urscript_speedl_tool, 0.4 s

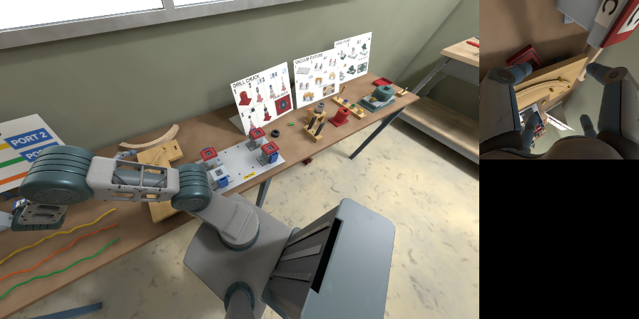R -479 609 371, 24 64 73, 20 -77 61, 134, tips 0 -76 158, 76 0 157, 0 77 158, -76 0 157. Base. Head -55 55. Camera 1546, 0 82 57, 100 0 0

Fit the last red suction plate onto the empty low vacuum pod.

speedl(in_tool([-0.015, -0.006, 0.076, 0.00, 0.00, 0.00]), a=5)
rq_move(41)
set_thumb([0.000, 0.000, 0.000])
set_index([0.000, 0.000, 0.000])
set_middle([0.000, 0.000, 0.000])
set_ring([0.000, 0.000, 0.000])
set_base([0.000, 0.000, 0.000])
set_head([0.00, 0.00])
